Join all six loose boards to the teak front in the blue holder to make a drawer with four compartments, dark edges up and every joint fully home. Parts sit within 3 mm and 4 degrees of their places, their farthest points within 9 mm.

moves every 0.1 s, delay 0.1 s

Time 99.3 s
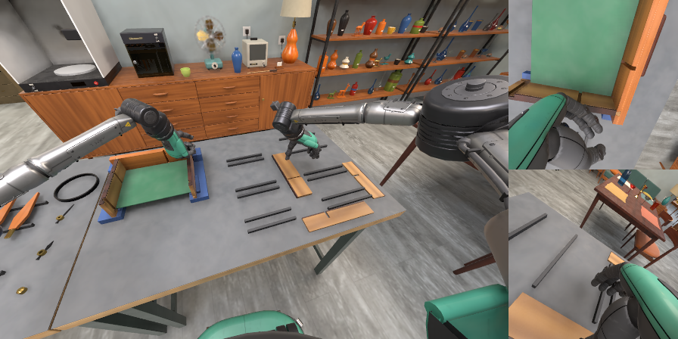C545 R542608380499600506595499532081t515498624i521595625m504595626r487595622l472596606e571532310 L445593377534541585513409538013t515468624i523439626m506439625r490460566l479461559e400554271 E490540

R484508504495500499500
R491504502
hold
hold
hold
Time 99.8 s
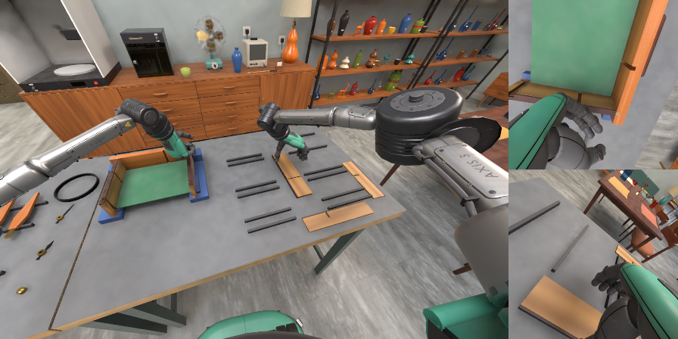C545 R536611381500600500595500531082t515498624i521595625m504595626r487595622l472596606e564535311 L445593377534541585513409538013t515468624i523439626m506439625r490460566l479461559e400554271 E490540

hold
hold
R501499500
R502499500
hold
hold
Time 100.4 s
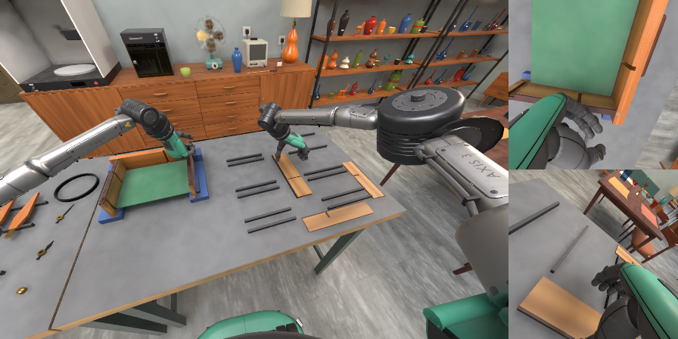C545 R536611381500600500595500531082t515498624i521595625m504595626r487595622l472596606e564535311 L445593377534541585513409538013t515468624i523439626m506439625r490460566l479461559e400554271 E490540

hold
R499509499t500506500i500495500m500495500r500496500l500498501
R498518498
R498522498l500498501
R499520499t500504500i500497500m500499499r500498500l500497501
R500517499t500501500i500499500m500499500
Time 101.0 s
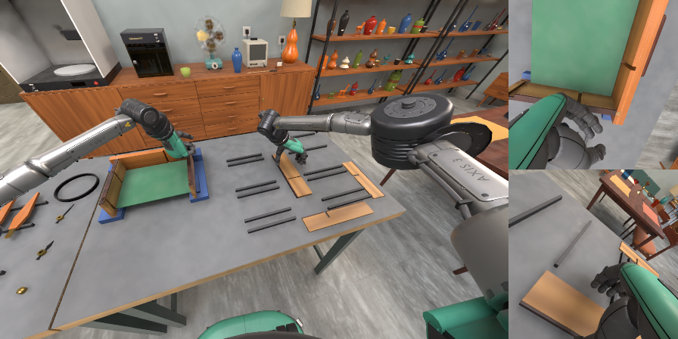C545 R536618381500600500595500531071t515504624i521590625m504591626r487592622l472594607e562540311 L445593377534541585513409538013t515468624i523439626m506439625r490460566l479461559e400554271 E490540

R500512500500500501500
R500507500t500499500
Rl500499500
hold
Rl501499501
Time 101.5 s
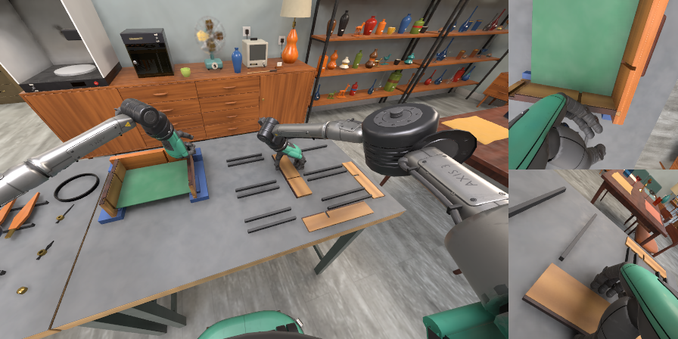C545 R536623381500600500595500531070t515504624i521589625m504590625r487591622l472591608e561541311 L445593378534541585513409538013t515468624i523439626m506439625r490460566l479461559e400554271 E490540

Rt500503500i500497500m500497500r500498500l500495501
Rt500505500i500494500m500495500r500496500l500492501
Rt500505500
Rt500505500i500495500m500495500r500496500l500495500
Rt500505500i500495500m500495500r500496500l500495500
Rt500499500i500499500m500495500r500496500l500495500
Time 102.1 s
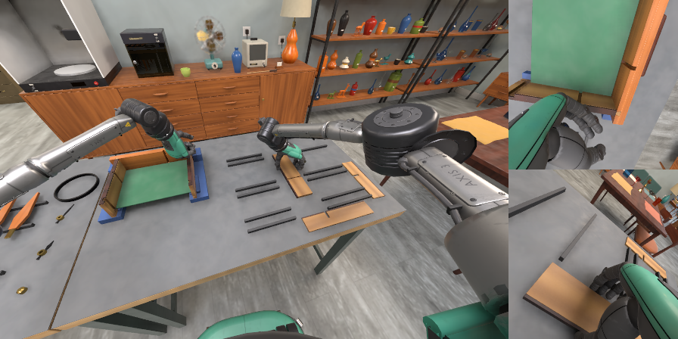C545 R536623381500600500595500531061t515509624i521584625m504587625r488586622l472582609e561541311 L445593377534541585513409538013t515468624i523439626m506439625r490460566l479461559e400554271 E490540

Rt500499500m500495500r500495500l500495500
Rm500495500r500495500l500495500
Rr500495500l500495500
Rm500495500r500500499l500495500
Rt500508500i500497500m500499500r500499499l500505500
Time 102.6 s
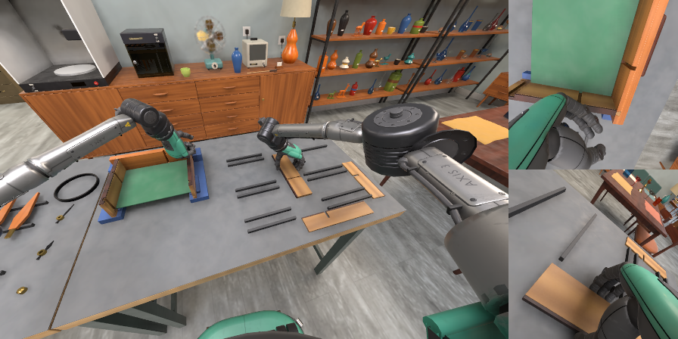C545 R536623381500600500595500531061t515507624i521583625m504582625r487581622l472575609e561541311 L445593377534541585513409538013t515468624i523439626m506439625r490460566l479461559e400554271 E490540

Rt501522498i500490499m500496499r500497499
Rt502534494i500483498m500493499
Rt502536493i500482498m501490499r500495500
Rt502536492i500479497m501487498l500499500
Rl500498500
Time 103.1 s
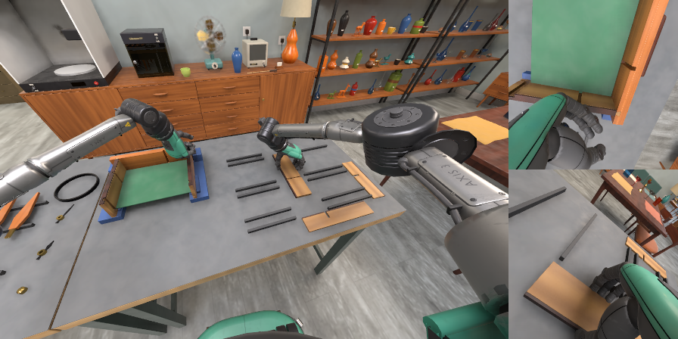C545 R536623381500600500595500531056t516511624i521582625m504582625r487579621l472578609e561541311 L445593377534541585513409538013t515468624i523439626m506439625r490460566l479461559e400554271 E490540

hold
Rr500495499
hold
R499499500 L501500499t500503500i500497500m500497500
R499493500 L508500495t500508500i500492500m500492500
R499484500 L517499490t500513500i500487500m500487500
R496473499499499501500 L527498485501501501500
R490467497497497502500 L533498481
R477469494495492504500 L537498478501501501500
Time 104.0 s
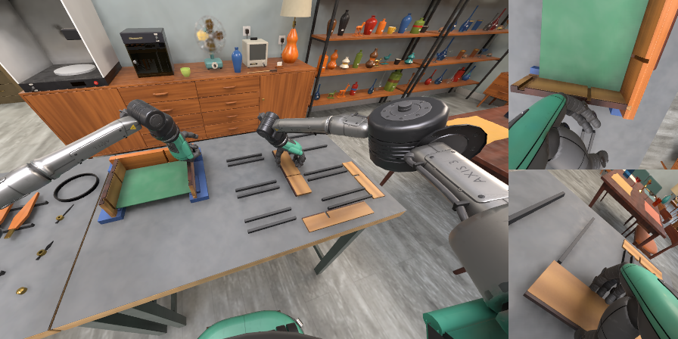C545 R534615381498600499595502532056t516511624i522582625m504582625r487577621l472578609e563536311 L454592372534540585514408538038t515480624i523427626m506426625r490460566l479461559e400554271 E490540

R464476491492488507500 L538499477
R457482490491486508500 L539499477500501501500
R456484491490486508500 L539499477500501501500
R457485491490486508500 L539498478501501501500
R458486490491486508500 L537498478
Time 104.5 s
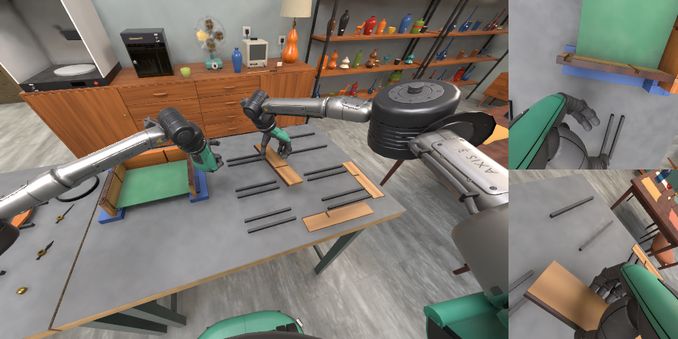C545 R514603375488598482584520551056t516511624i522582625m504582625r487577621l472578609e557532312 L475592360535540585516408537040t515481624i523426626m506425625r490460566l479461559e404556274 E490540

R461487490492488507500 L533499480500500501500
R466489492493489506500t500535492r501497500 L528499484500501501500
R473492494494491505500 L522499488
R481494496496494504500 L516499491
R490496498498497503500 L508500494
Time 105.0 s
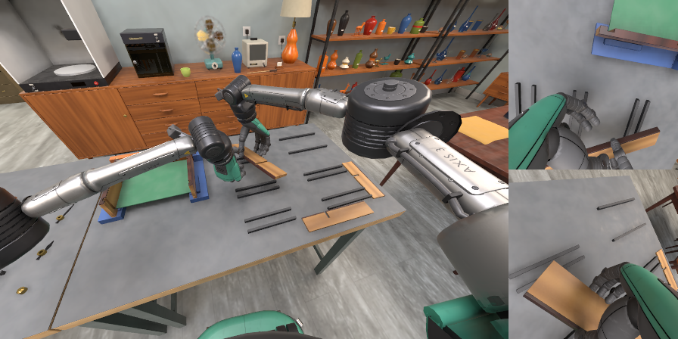C545 R495597370483592466569536563056t515511624i522582625m504582625r488578621l472578609e547532311 L490591351535540585518408536040t515481624i523426626m506425625r490460566l479461559e411558278 E490540

L503499498
hold
hold
L506505506502501503500t500496500i500503500m500503500
L512510512504502505500t500494500i500505500m500505500
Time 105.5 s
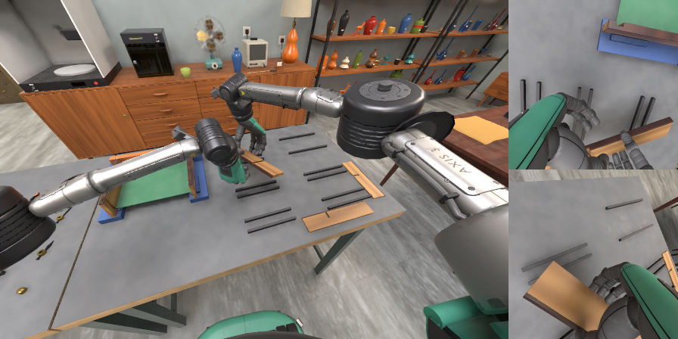C545 R494597370481592465567538564056t515511624i522582625m504582625r488578621l472578609e547532311 L491591351535540585518408536040t515481624i523426626m506425625r490460566l479461559e411558278 E490540

Rt503535492 L513511515503502504500i500505500
L510509516t500495500i500505500m500505500
L506506514t500496499i500502499m500502499
L504504510t501488497i500506498m500506498r500499498l500499498
L502502505t500498500i500502500m500501500r500499500l500500501
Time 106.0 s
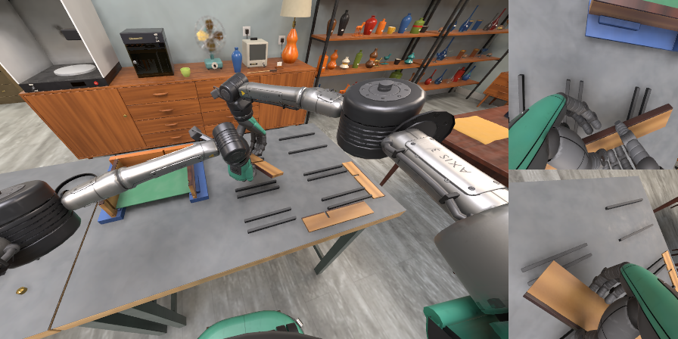C545 R494597370481592465567538564056t515511624i522582625m504582625r488578621l472578609e547532311 L497596358535538585523408532027t515474624i523432625m506432625r490460566l479461559e418558282 E490540

L501501502t501494499i500504500m500503500r500500499l500500499
L500500500t499506501i500498501m500499501r500500501l500500501
Lm500499501
Lt500502502i500501501m500501501r500500501
Lt500498501i500504500m500504500
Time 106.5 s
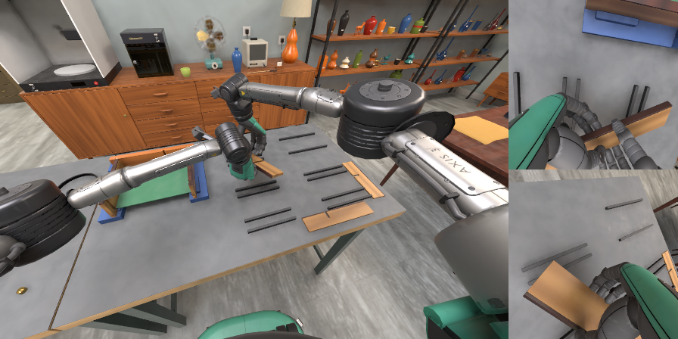C545 R494597370481592465567538564056t515511624i522582625m504582625r488578621l472578609e547532311 L497597360535538585523408532023t515472624i523434625m506433625r490459565l478461559e420558282 E490540

Lt500496500i500505500m500505500
Lt500494500i500506500m500505500
Lt500495500i500505500m500505500
Lt500496500i500505500m500505500
Lt500495500i500501500m500505500
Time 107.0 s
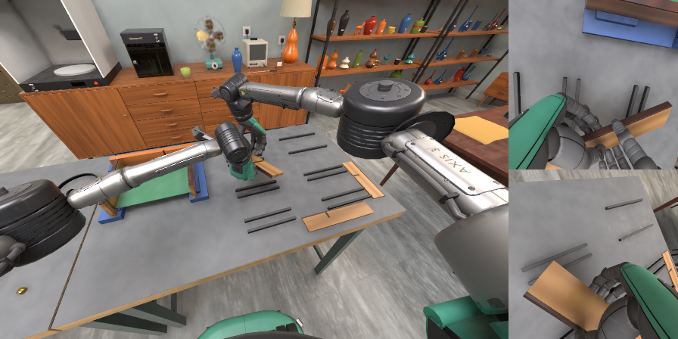C545 R494597370481592465567538564056t515511624i522582625m504582625r488578621l472578609e547532311 L497597360535538585523408532010t515466625i523441626m506440625r490460566l478461559e420559282 E490540

Lt500495500m500505500
Rt503535491i499480496m500487497r500496500l500497500 Lt501495498i500504498m500503498
R500500499t503534491m500486497r500497500 Lt502483493i499511496m500509495r500500498l501500498
Rr500497500 Lt504471486i497516494m499515491r500500497
Rr500497500 Lt504468484i496517493m499516491l501500497
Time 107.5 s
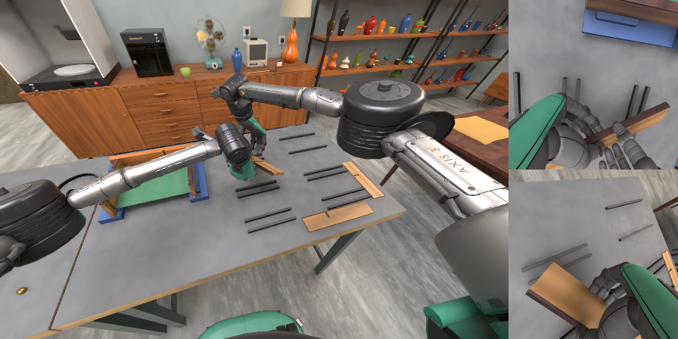C545 R494597370481592465567538564050t515515624i521580625m504582626r488573621l472575609e547532311 L497597360535539585523408532005t515463624i524443625m507443625r490460565l479461558e420559282 E490540

Lr500500497
Rr500497500 Lr500500497l500500498
Lm497516492l500500498
Rr499500500 Lr500500497l500500498
Rr499503501
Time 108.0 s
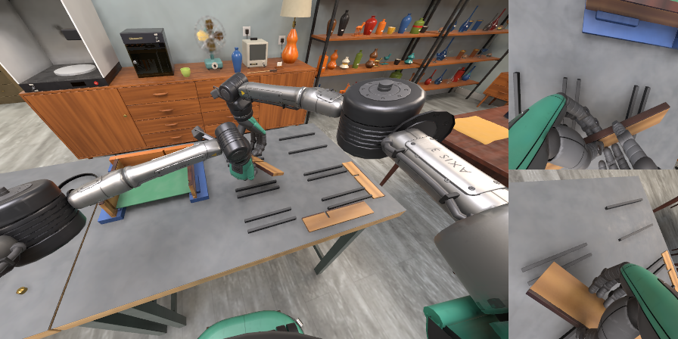C545 R494597370481592465567538564050t515515624i521580625m504582626r488569621l472575609e547532311 L497597360535539585523408532004t515463624i522443625m509443625r490460561l479460555e420559282 E490540

Lr500499497l500499498
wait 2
Ri499479496r500499499 L500498500t505469485m495517491r499499498l500499498
hold
L500498500501500500500
Rr500498500
Lt506469485r500498499
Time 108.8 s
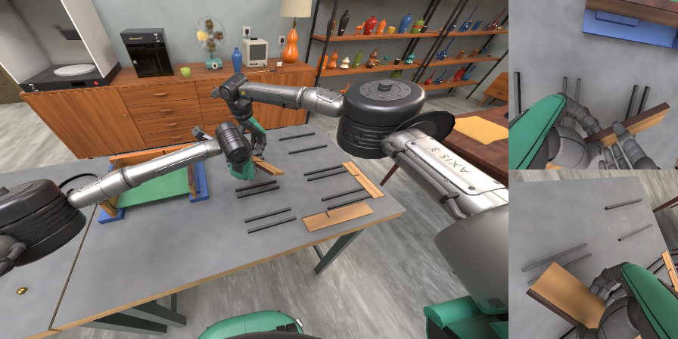C545 R494596370481592465567538564050t515515624i521580625m504582626r487571621l472575609e547532311 L497597360535538585523408532004t515463624i522444625m510443625r490458556l478459551e420558282 E490540

Ll501501504
Rr500502500
Ll501502504
Ll502502502
Rr500499500 Ll502502502
Rr500497500 Ll502502502
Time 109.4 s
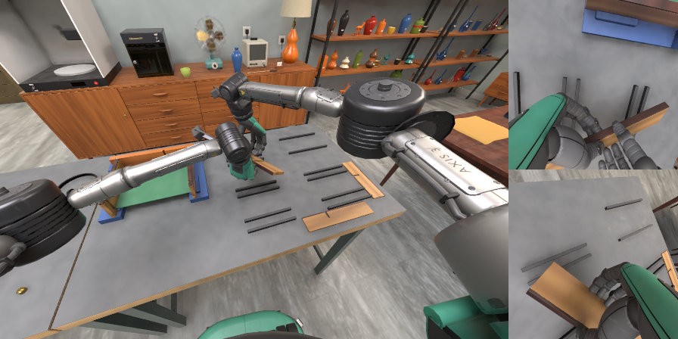C545 R494596370481592465567538564050t515515624i521580625m504582626r487571621l472575609e547532311 L497596360535538585523408532004t515463624i522444625m509443625r490456556l480461556e420558282 E490540

hold
Rr500501500
Rr500504501
hold
Rr500501500
Rr500498499
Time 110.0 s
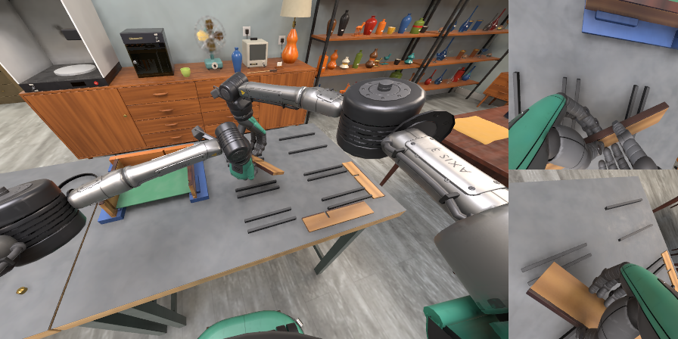C545 R494596370481592465567538564050t515515624i521580625m504582626r487571621l472575609e547532311 L497596360535538585523408532004t515463624i522444625m509443625r490456556l480463557e420558282 E490540

hold
Rt501517498i500489499m500493499r500499500
Rt501500500i500501500m500499500r500502501
Rt500499500m500501500r500503501l500501500
Rt500499500i500502500m500502500r500504500l500502500
Rt499498500i500503500m500503500r500504500l500503500
Rt499497500i500503500m500504500r500504500l500504500
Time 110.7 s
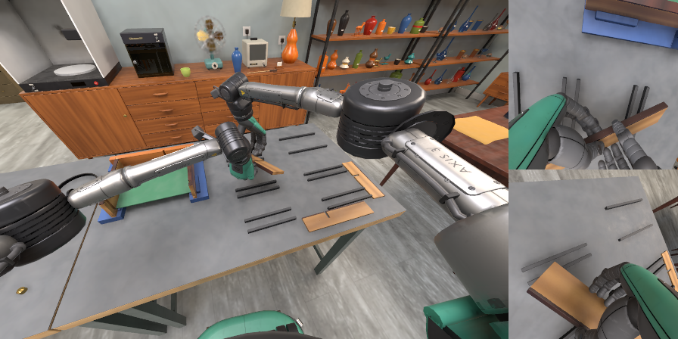C545 R494597370482592465567538564054t516513624i521581625m504583626r487573621l472576609e547532311 L497596360535538585523408532004t515463624i522443625m509444625r490456556l480463557e420558282 E490540

Rt499490500i500509500m500508500r500510501l500512500
Rt500487500i500516500m500512500r501519500l500517498
Rt500488500i500518499m500511500r501520500l500515497
Ri500508499m500505499r500516499
Ri500498500m500500499r500506500
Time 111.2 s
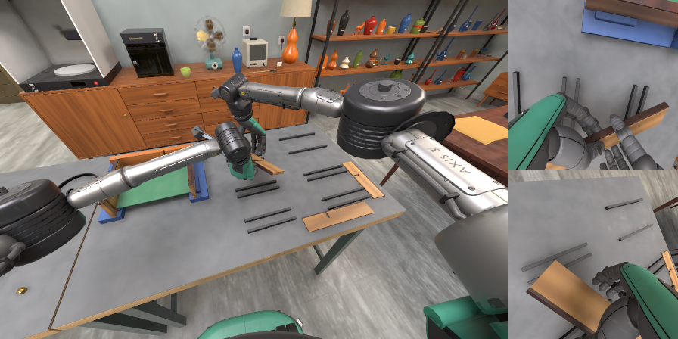C545 R494597370481592465567538564085t515499624i521601625m504597626r488596622l472595607e547532311 L497596360535538586523408531004t515463624i522444625m509444625r490456556l480463557e420558282 E490540

Rr499500500
Ri500496500
Rt500501500r500498500
R501495502
R503486505
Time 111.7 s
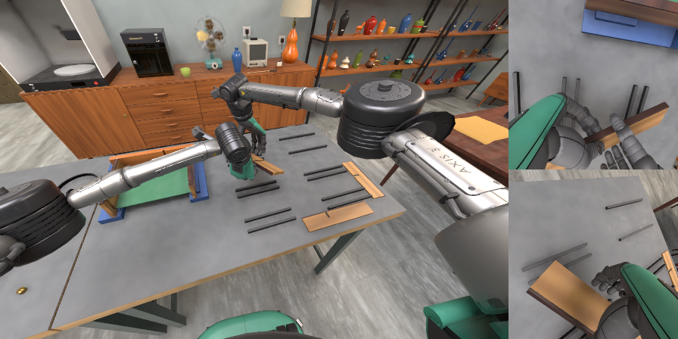C545 R494596370481592465567538564081t515499624i521595625m504595625r488596622l472595607e547532311 L497596360535538585523408531004t515463624i522444625m509444625r490456556l480463557e420558282 E490540

R508478508
R517475511
R528480511
R538490510
R541497508 L497496498498499501500
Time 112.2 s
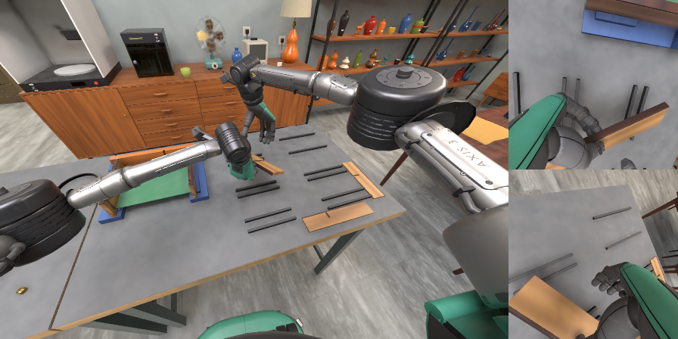C545 R505586376481592465567538564081t515499624i521595625m504595625r488596622l472595607e554527311 L497596360535538585523408531004t515463624i522444625m509444625r490456556l480463557e420558282 E490540

R537500506 L491489496495496502500
R529500505 L484480493492494502500
R522499504 L478473490489492503500
R514499502 L474470489488490504500
R506500500 L473469489487489504500
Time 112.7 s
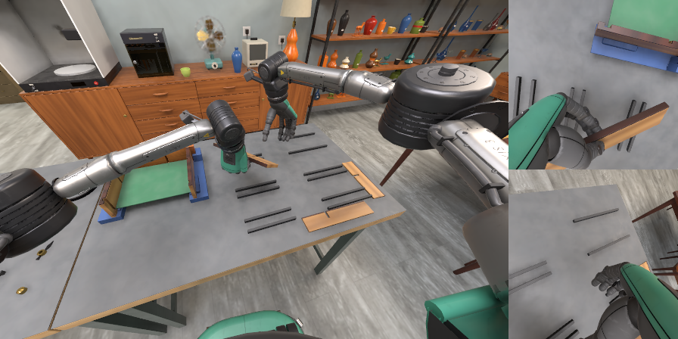C545 R520586379481592465567538564081t515499624i521595625m504595625r488596622l472595607e564527311 L488586356523553582523415548004t515463624i522444625m509444625r490456556l480463557e418552284 E490540

R502500500 L472472489486489504500
L471477489485489504500
L471483489485488504500e495476502
L471488489486488504500e493471501
L471490490486489504500e493471499
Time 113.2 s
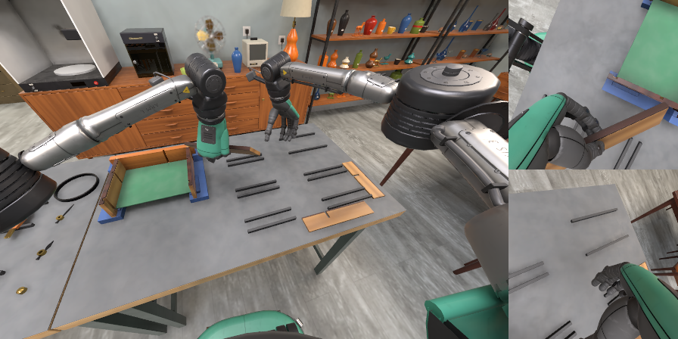C545 R520586379481592465567538564081t515499624i521595625m504595625r488596622l472595607e564527311 L471576349502573568516433572004t515463624i522444625m509444625r490456556l480463557e415540284 E490540

L471492490486489504500e494473498
L471492490486489504500e495474498
L472493490486489504500e497476498
L471492490486489504500e498479498
L471492490486489504500e500478498
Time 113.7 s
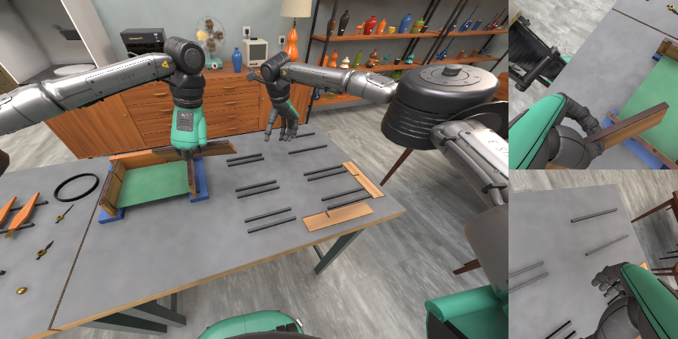C545 R520586379481592465567538564081t515499624i521595625m504595625r488596622l472595607e564527311 L455573343485588545503455589004t515463624i522444625m509444625r490456556l480463557e413527283 E490540

L471494490486489504500e500481497
L472496491486489504500e502482497
L472502491486489504500e504488500
L472507491486489504500e504491500
L471513491486489504500e504497501
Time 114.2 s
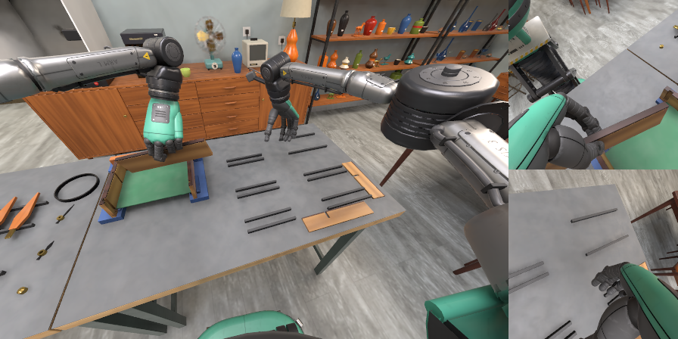C545 R520587379481592465567538564081t515499624i521595625m504595625r488596622l472595607e564527311 L439574337472595516486479597004t515463624i522444625m509444625r490456556l480463557e414519283 E490540

L471517491487489504500e505500503
L473518491488490504500e507500504
L476518492489492504500e511500506
L483518494492494503500e511503507
L491518497495496501500
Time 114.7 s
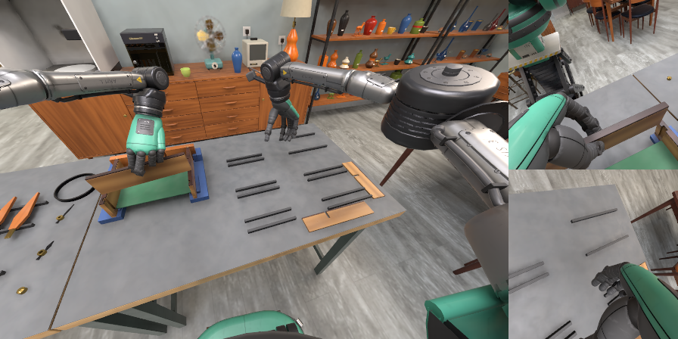C545 R520587379481592465567538564081t515499624i521595625m504595625r488596622l472595607e564527311 L425584332465593490470499595004t515463624i522444625m509444625r490456556l480463557e418520285 E490540

L496514499
hold
L500501500
hold
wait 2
L500503501501502503500
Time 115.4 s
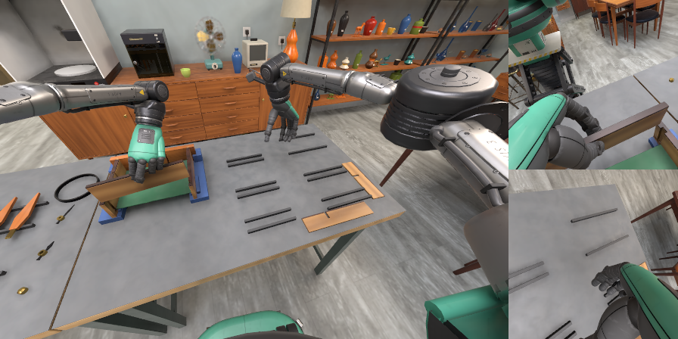C545 R520587379481592465567538564081t515499624i521595625m504595625r488596622l472595607e564527311 L424588331465593488469500595004t515463624i522444625m509444625r490456556l480463557e419523285 E490540

L499507501502503506500
L500508501502504506500
L500506502502504505500
L500504501501502503500
hold
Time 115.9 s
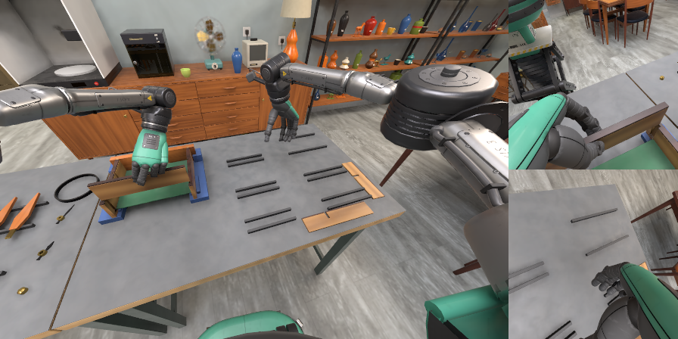C545 R520587379481592465567538564081t515499624i521595625m504595625r488596622l472595607e564527311 L423591332456590493475495597004t515463624i522444625m509444625r490456556l480463557e420523286 E490540

hold
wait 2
L501500499500500499500
L501501499
L500503500
L500504500
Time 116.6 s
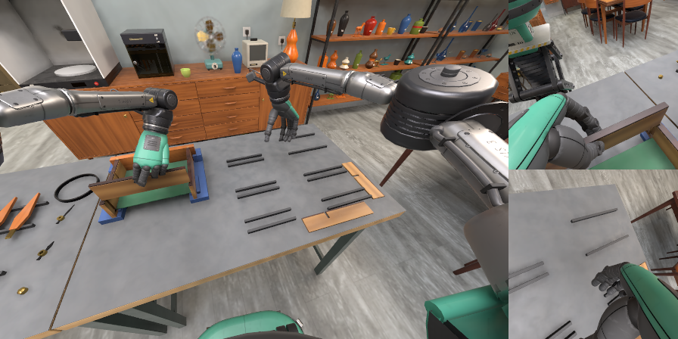C545 R520587379481592465567538564081t515499624i521595625m504595625r488596622l472595607e564527311 L423592332457590493475495597004t515463624i522444625m509444625r490456556l480463557e420523286 E490540

L500505500
L500504500
hold
hold
hold
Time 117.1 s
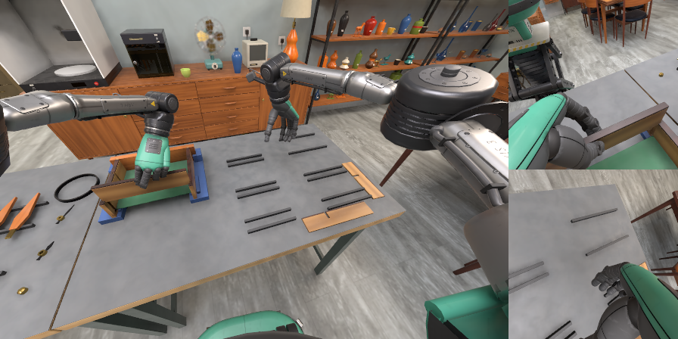C545 R520587379481592465567538564081t515499624i521595625m504595625r488596622l472595607e564527311 L423594332457590493475495597004t515463624i522444625m509444625r490456556l480463557e420524286 E490540

L500504499
L500510499499499500500
L501513499
L501513500500500500500
L501513500
L501513500
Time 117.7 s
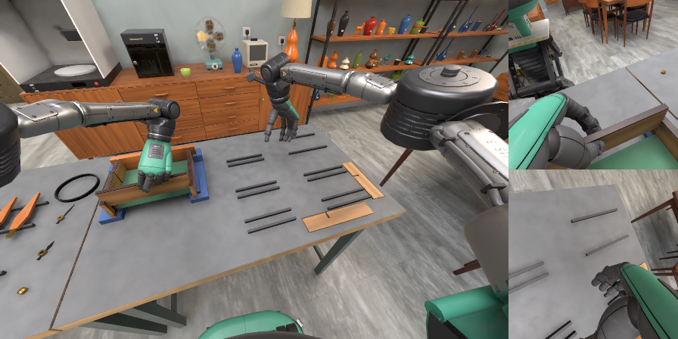C545 R520587379481592465567538564081t515499624i521595625m504595625r488596622l472595607e564527311 L423600332457590492474496596004t516463624i522444625m509444625r490456556l480463557e421528287 E490540

L500513500
L500512500
L500512500
L500510500
L500506500
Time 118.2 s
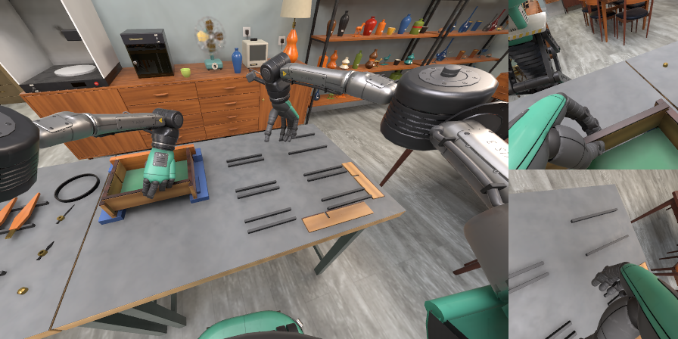C545 R520587379481592465567538564081t515499624i521595625m504595625r488596622l472595607e564527311 L423607332457590492474496596004t516463624i522444625m509444625r490456556l480463557e423533288 E490540

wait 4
L500500500
hold
hold
L500501500t502484494i499508497m498509496l500501501
Lt499500500i500501500m500501500l500500501
Lt500501500i500499500m500499500l500499500
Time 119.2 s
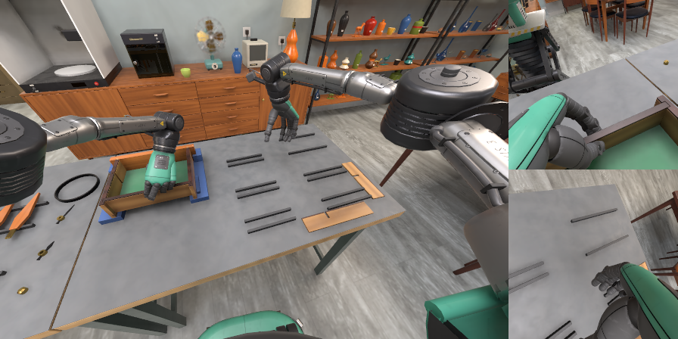C544 R520587379481592465567538564081t515499624i521595625m504595625r488596622l472595607e564527311 L423608332457590492474496596004t516463624i522444625m510444625r490456555l480463557e423533288 E490540

Lt500501500i500498500m500498500l500499499
Lt500501500i499498500
Lt500502500i499497500m500498500l501500500
Lt500508500i500492500m500492500r500500503l500500501
L500499499i501492500m499492500r500502506
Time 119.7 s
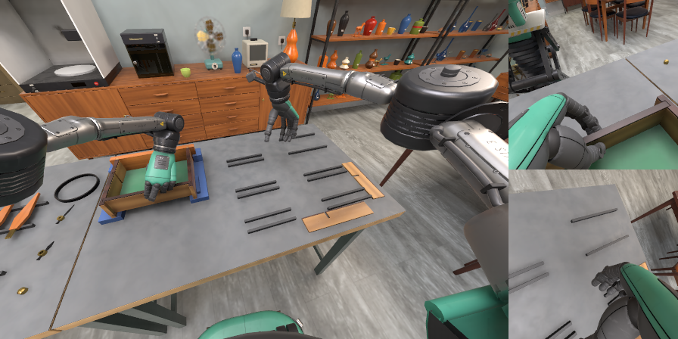C545 R520587379481592465567538564081t515499624i521595625m504595625r488596622l472595607e564527311 L423608332457590492474496596011t516466624i522441625m509440625r490456555l479463557e423533288 E490540

Lt499506500r500503507l500499502
Li501497500r500501504l500499501
Li501499500m498499500r500500502
Lm498500500r500500502l500499501
hold
Lr500500502
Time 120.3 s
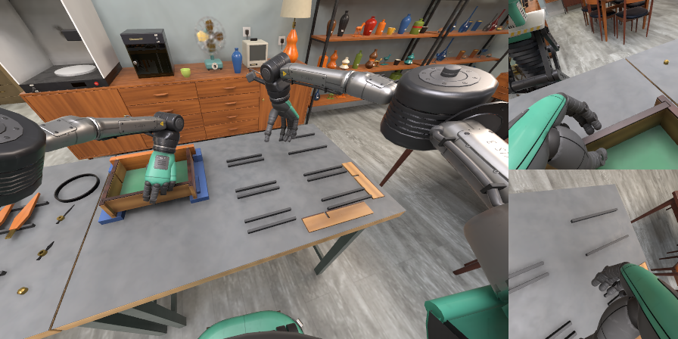C545 R520587379481592465567538564081t515499624i521595625m504595625r488596622l472595607e564527311 L423608332457590492474496596025t515474624i524433625m507433625r490459563l479461560e423533288 E490540

L500495500r500500502
L500487500
L500479499r500501501
L500475499r500501501
L500475500
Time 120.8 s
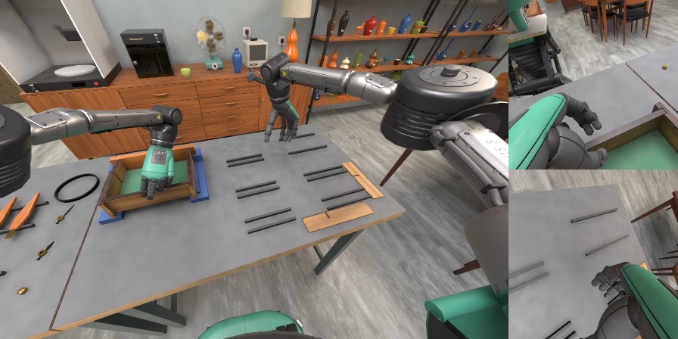C545 R520587379481592465567538564081t515499624i521595625m504595625r488596622l472595607e564527311 L423600332457590492474496596025t515474624i524433625m507433625r490459566l479461560e421528287 E490540

L500479500
L500487500
hold
L500499499
hold
hold
